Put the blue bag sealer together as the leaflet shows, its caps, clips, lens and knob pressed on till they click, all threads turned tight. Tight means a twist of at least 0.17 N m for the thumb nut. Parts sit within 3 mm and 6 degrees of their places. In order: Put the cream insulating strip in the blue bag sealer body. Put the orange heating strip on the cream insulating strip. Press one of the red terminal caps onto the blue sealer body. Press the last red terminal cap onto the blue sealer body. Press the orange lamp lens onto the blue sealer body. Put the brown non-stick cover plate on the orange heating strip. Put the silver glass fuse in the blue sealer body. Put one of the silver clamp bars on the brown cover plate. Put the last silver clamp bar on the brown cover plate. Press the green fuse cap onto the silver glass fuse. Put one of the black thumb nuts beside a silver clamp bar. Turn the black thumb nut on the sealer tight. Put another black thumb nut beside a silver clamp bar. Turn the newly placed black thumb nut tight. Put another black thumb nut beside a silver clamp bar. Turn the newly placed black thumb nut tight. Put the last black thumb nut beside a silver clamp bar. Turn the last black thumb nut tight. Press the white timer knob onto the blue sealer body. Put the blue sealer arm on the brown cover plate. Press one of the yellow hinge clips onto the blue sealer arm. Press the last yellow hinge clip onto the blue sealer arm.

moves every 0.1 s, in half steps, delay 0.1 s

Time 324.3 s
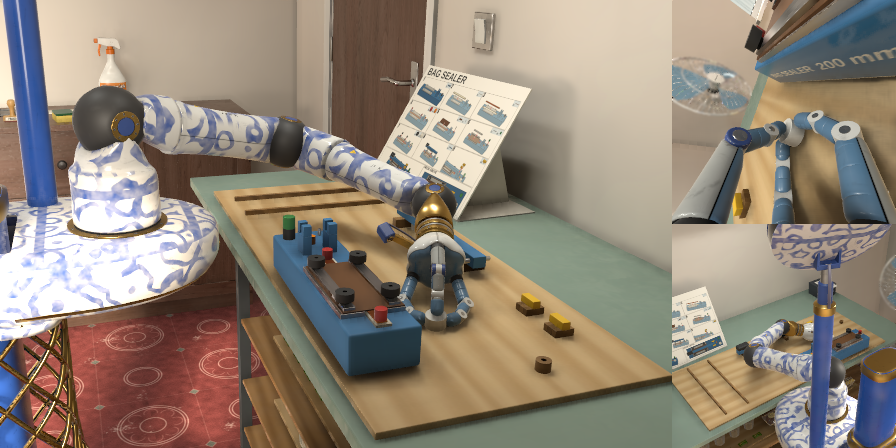C518 R537606478491532406503595532017t500494645i521510646m481509646e477571585

R500500498i501501500m499501500
R500498498t500498500i502501500m499501500
Rt500497500i502502500m498502500
R500496500t500492500i505504500m495504500
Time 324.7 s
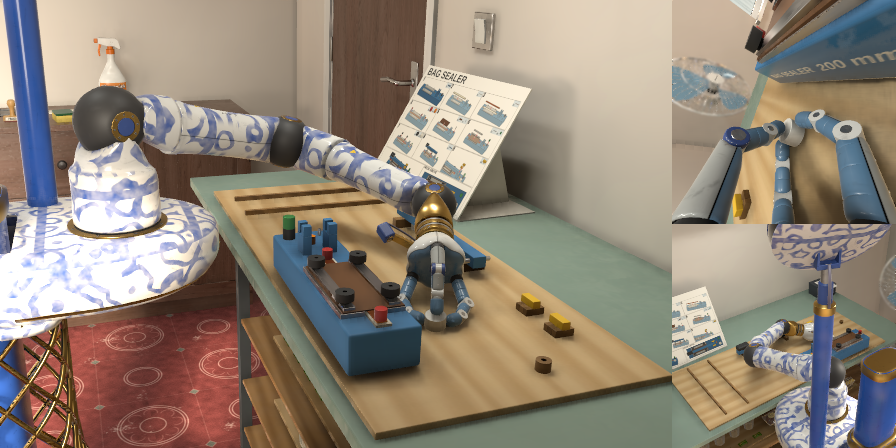C518 R537606478491533406503595532022t500492646i523510646m479510647e477571585

Rt500481501i509507500m491507500
Rt500481501i509507500
R500498502i507506500m494505500
R501494510i505506500m495505500
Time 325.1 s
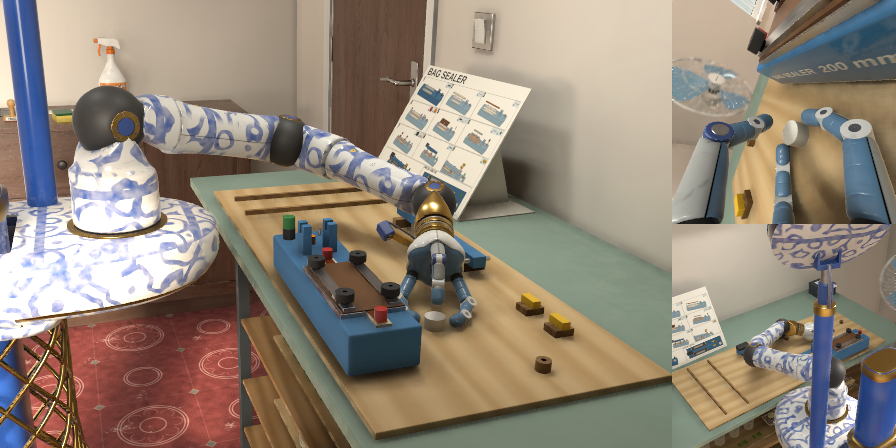C518 R537605478491533406503595532045t500473647i530515646m472514646e477570585

R502488518i504506501m496505500
R500472516i503505501
R499456510i500501500m501500500e497478510
R501456506i497498500m503497500e497480508
